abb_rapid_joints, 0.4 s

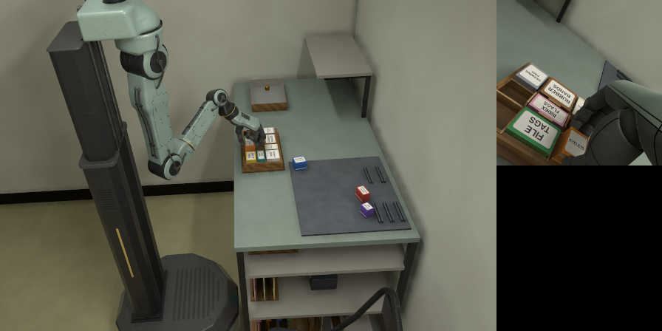R joints -52 -6 122 -29 -92 47, 397 262 86, -1 0 -100, 100 -4 -1, 39, tips 20 25 149, 31 82 151, 8 83 150, -14 52 67. Torso joints 716. Base. Camera 359 -1313 1178, 1 79 -61, 100 -5 -5
MoveAbsJ [-51.7,-6.3,122.2,-28.8,-92.2,46.7], vmax, fine, tool0;
g_MoveTo 38.6;
Set_thumb [20.0,24.9,149.3];
Set_index [31.4,81.8,150.6];
Set_middle [8.4,83.3,149.9];
Set_ring [-13.8,52.0,67.1];
Set_torso [716.4];
Set_base [0.0,0.0,0.0];

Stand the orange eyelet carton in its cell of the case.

MoveAbsJ [-51.7,-6.9,120.8,-28.7,-90.4,47.7], vmax, fine, tool0;
g_MoveTo 23.9;
Set_thumb [21.0,31.9,148.3];
Set_index [30.4,77.8,149.6];
Set_middle [8.1,80.5,149.2];
Set_ring [-13.7,52.0,67.1];
